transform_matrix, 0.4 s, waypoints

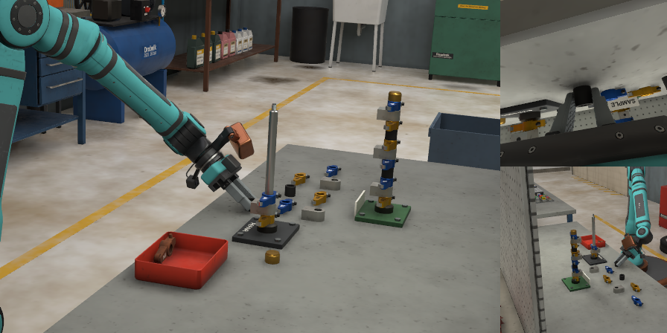R 286 644 21, 73 22 -64, -29 96 0, 26. Camera 1331 -882 615, -55 79 -26, 81 58 5
matrix: -0.616 -0.291 0.732 0.286 -0.187 0.957 0.223 0.644 -0.765 0.001 -0.644 0.021; gripper: 0.026

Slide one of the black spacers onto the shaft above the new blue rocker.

matrix: -0.613 -0.291 0.734 0.297 -0.187 0.957 0.224 0.628 -0.768 0.000 -0.641 0.101; gripper: 0.016
